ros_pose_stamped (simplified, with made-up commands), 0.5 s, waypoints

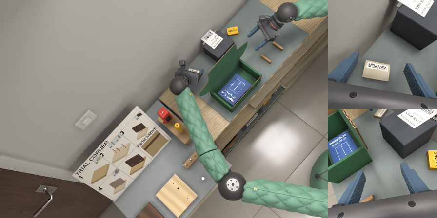R 850 -184 118, 42 63 -66, 83 -56 -1, 66. L 1045 67 74, 18 -68 -71, -97 -26 0, 86. Base. Camera 488 527 1751, 32 -12 -94, -81 -55 -21
right_pose: {position: {x: 0.8503, y: -0.1840, z: 0.1175}, orientation: {x: -0.804, y: -0.425, z: -0.365, w: 0.198}}
right_gripper: {position: 0.0665}
left_pose: {position: {x: 1.0451, y: 0.0667, z: 0.0735}, orientation: {x: 0.732, y: -0.564, z: 0.304, w: 0.232}}
left_gripper: {position: 0.0860}
base: {forward: 0.0000, left: 0.0000, turn_left: 0.000}

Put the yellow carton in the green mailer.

right_pose: {position: {x: 0.9840, y: -0.2391, z: 0.0611}, orientation: {x: -0.853, y: -0.306, z: -0.397, w: 0.147}}
left_pose: {position: {x: 1.0449, y: 0.0669, z: 0.0737}, orientation: {x: 0.732, y: -0.564, z: 0.304, w: 0.232}}
